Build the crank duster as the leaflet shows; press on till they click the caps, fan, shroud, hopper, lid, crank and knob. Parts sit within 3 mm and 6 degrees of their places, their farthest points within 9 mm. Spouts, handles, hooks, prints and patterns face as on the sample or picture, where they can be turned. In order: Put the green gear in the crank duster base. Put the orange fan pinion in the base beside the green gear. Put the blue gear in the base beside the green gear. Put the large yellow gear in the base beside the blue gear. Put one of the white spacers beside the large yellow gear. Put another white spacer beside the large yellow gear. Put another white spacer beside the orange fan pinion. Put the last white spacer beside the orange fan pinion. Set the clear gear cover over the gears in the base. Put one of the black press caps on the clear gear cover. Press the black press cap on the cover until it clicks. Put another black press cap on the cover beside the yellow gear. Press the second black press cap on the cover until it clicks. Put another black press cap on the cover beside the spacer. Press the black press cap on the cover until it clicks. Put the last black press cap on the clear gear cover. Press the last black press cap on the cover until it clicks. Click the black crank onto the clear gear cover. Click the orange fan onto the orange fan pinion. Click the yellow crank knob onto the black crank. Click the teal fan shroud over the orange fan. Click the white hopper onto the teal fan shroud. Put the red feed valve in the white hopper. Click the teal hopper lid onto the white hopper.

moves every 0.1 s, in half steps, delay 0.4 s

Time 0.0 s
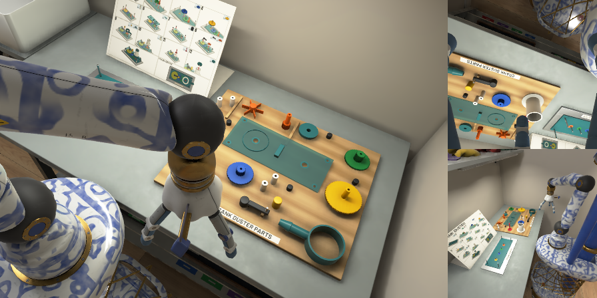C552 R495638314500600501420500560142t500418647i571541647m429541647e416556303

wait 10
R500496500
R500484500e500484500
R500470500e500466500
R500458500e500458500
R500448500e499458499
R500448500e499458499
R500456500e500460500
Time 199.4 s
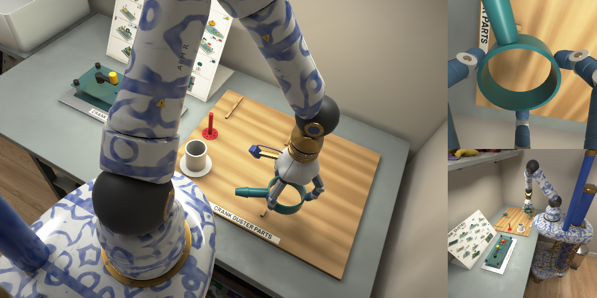C552 R544668352501600500566499575082t500448646i540523646m457525646e493544359

R426492564500436500500
R429492562501436501500
R429492562500434503500e466496491
R430492563500434503500e465498495
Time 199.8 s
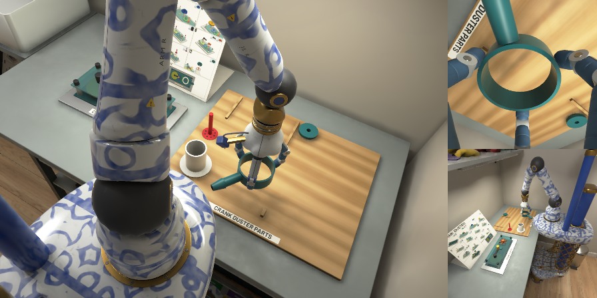C552 R527667367501600500521499598082t500448646i540523646m457525646e480539354

R430492563501434501500
R430492560501436501500
R429490562501436501500
R430490563500436500500
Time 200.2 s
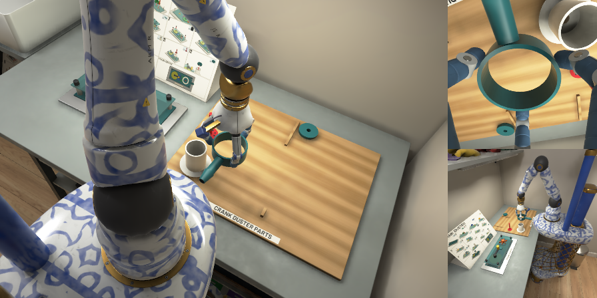C552 R510665380501600500471500596082t500448646i540523646m457525646e472537351

R429492564500436500500
R424492566501436501500e474512514
R423490567501438501500e473514518
R422490569501438501500e476516521
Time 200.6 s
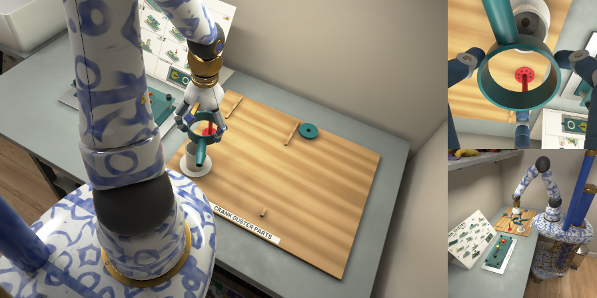C552 R494663394500600501428500569082t500448646i540523646m457525646e466537351

R420492570501440501500
R420492570500444500500
R422494569500448500500
R423498570501452501500
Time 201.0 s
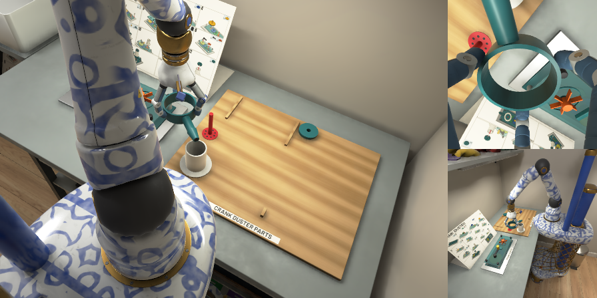C552 R476661409500600501404500527082t500448646i540523646m457525646e460539354

R432514562501466501500
R444530549501480501500e474544537
R467542529501490501500e480538531
R490544510e493526521
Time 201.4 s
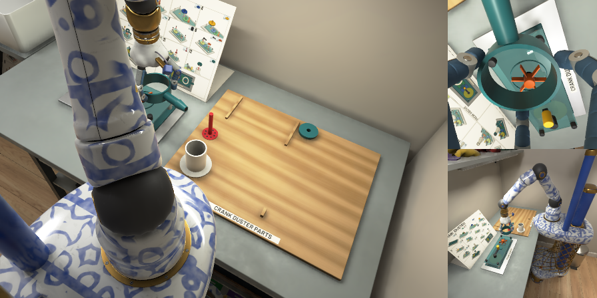C552 R458660424500600500401500484082t500448646i540523646m457525646e455545360

R501526501501500501500e500512511
hold
R500500500
hold
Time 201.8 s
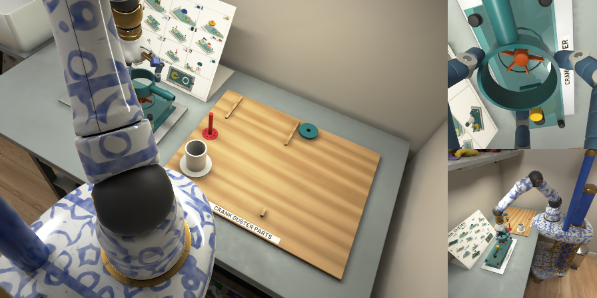C552 R448667433500600500405500470082t500448646i540523646m457525646e449554367

R501502499
R499516496500498500500
R499532493
R499534496501498499500
R501528499
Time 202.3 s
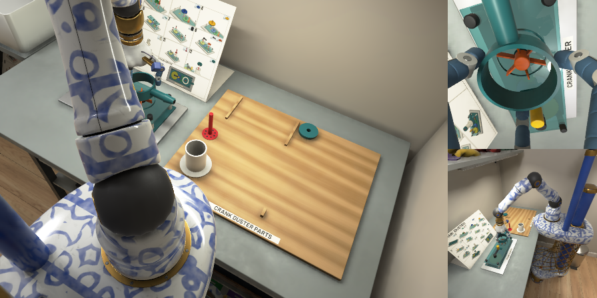C552 R448669433499600500405499470082t500448646i540523646m457525646e449555369

R501520499500500500500
R500514500
R500506500
hold
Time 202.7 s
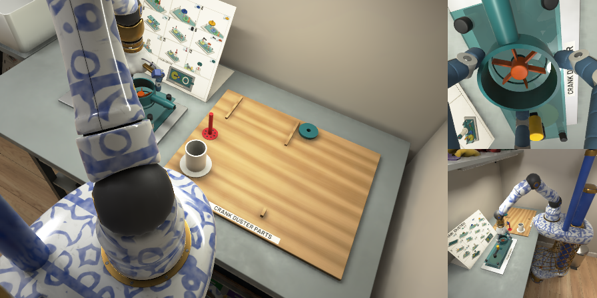C552 R448675432499600501405500469082t500448646i540523646m457525646e449558371

hold
hold
Rt500520497i476485493m524485494
Rt500535491i459476481m541475483
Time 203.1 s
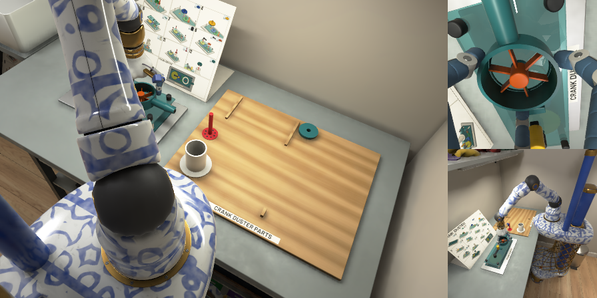C552 R448678432499600501405500469082t500448646i540523646m457525646e449559372

R500500500500498500500t500545485i450471470m551470472
R500502500m551470472
R500508500
R500514500i451471470
R500522500m551469472
R500528500
R500532500
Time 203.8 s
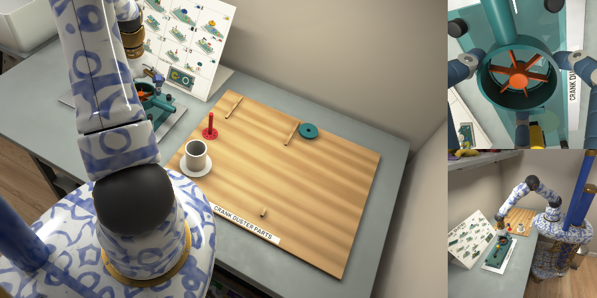C552 R448678432499600500405499468079t500449646i538522646m458524646e449560372

R500536500
hold
R500530500
R500522500
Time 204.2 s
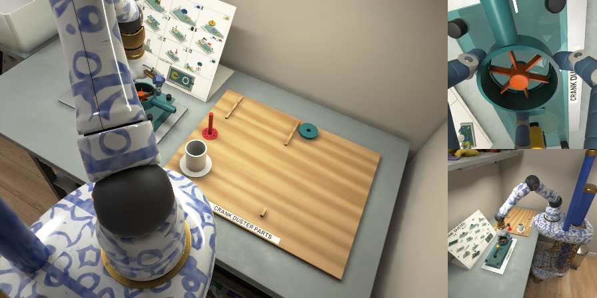C552 R448679432499600501405500468079t500450646i538522645m458525646e449560373

R500512500
R500512500
hold
hold
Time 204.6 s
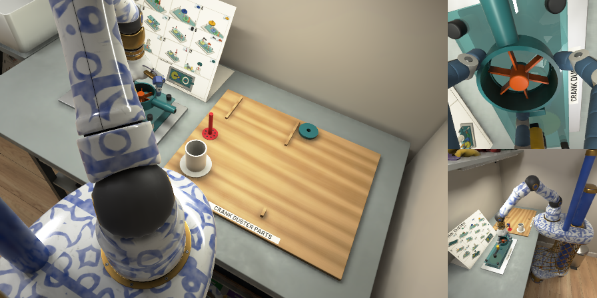C552 R448679432499600501405500468079t500450645i538522645m458525646e449560373

R500508500t500523496i472484491m529483492
R500504500t500501500i500500501m500500501
R500502500t500499500
Rt500499500i501500500m499500500
R500500500t500499500i501500500m499500500
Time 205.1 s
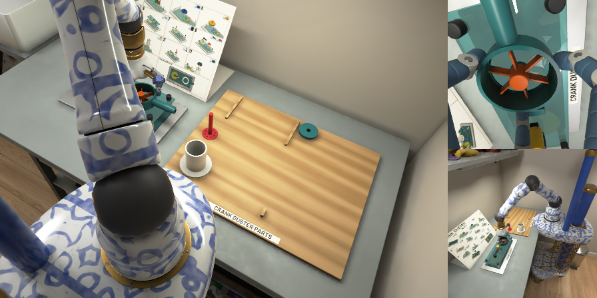C552 R448679432499600501405500468079t500450646i538522645m458524646e449560373

R500492500t500498500i501501500m499501500
R501474499t500494500i508505500m495503500e493488487
R504458496500502500500t500495501i509505500
R517446478500508500500t500498501i506503500m497501500
R534444461500516500500t500502501
